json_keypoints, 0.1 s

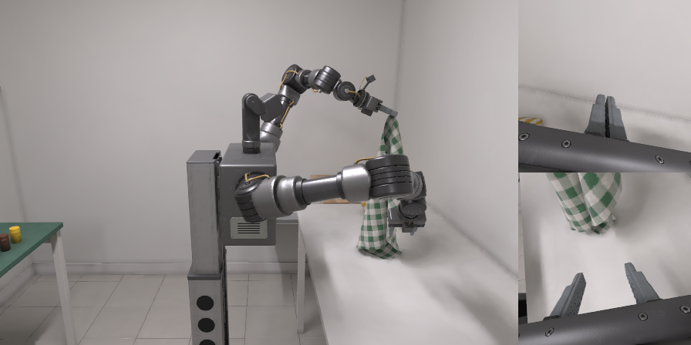R 563 -66 1054, 11 63 -77, 99 -12 5, 59. L 584 184 1429, 92 0 -40, 0 -100 0, 2. Base. Camera 104 -1325 1609, -2 96 -26, 100 2 -1
{"right": {"points": [550.4, -141.5, 1146.8, 524.3, -61.9, 1052.3, 602.4, -71.0, 1055.9]}, "left": {"points": [473.9, 183.9, 1476.4, 583.9, 173.1, 1428.6, 583.8, 195.4, 1428.5]}, "base": [0.0, 0.0, 0.000]}

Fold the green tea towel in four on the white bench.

{"right": {"points": [564.1, -105.0, 1128.8, 534.7, -37.7, 1026.7, 610.1, -42.9, 1029.6]}, "left": {"points": [474.5, 215.5, 1458.3, 582.0, 203.2, 1404.8, 581.9, 228.8, 1404.8]}}
